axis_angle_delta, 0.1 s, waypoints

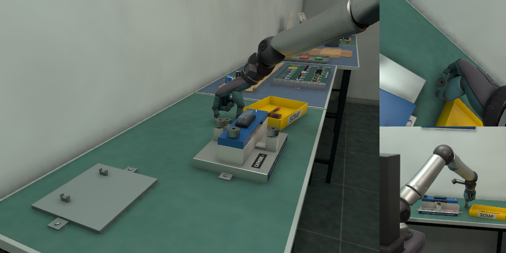R 713 -172 21, -1 0 -100, 98 19 -1, 23, tips 16 20 124, 15 74 126, 6 43 74, -10 40 66, -22 39 59. Camera 269 613 346, 56 -75 -36, -80 -60 0

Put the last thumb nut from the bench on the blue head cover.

position: 0.0 0.1 -0.2; rotation: -0.25 -0.57 -0.78 0.7; gripper: 1.8; thumb: 0.0 0.4 0.0; index: 0.0 -0.6 0.0; middle: 0.0 0.0 0.0; ring: 0.0 0.0 0.0; little: 0.0 0.0 0.0
